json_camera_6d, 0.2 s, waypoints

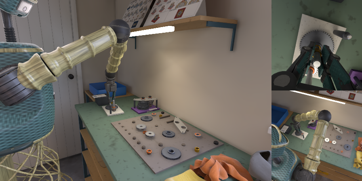R -198 85 1330, -1 97 26, 91 -10 39, 18. Base. Camera 499, 0 -97 -26
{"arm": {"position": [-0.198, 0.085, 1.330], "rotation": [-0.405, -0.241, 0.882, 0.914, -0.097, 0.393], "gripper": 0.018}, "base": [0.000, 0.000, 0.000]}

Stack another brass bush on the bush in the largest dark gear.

{"arm": {"position": [-0.197, 0.101, 1.334], "rotation": [-0.405, -0.243, 0.881, 0.914, -0.101, 0.393], "gripper": 0.000}, "base": [0.000, 0.000, 0.000]}
